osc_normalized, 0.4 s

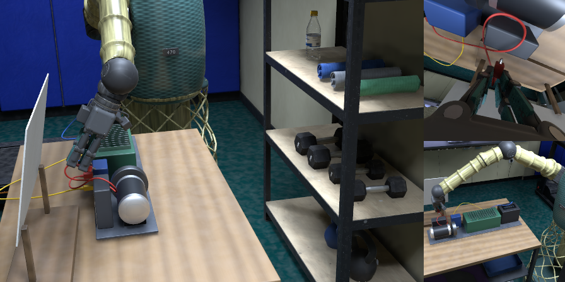R 946 -416 976, -4 -50 -87, 100 -5 -1, 15. Base. Camera 2350 -498 1530, -90 27 -35, 30 95 -3

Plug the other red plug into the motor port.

[0.063, -0.148, -0.295, 0.096, -0.006, -0.058, 0.78, 0.000, 0.000, 0.000]
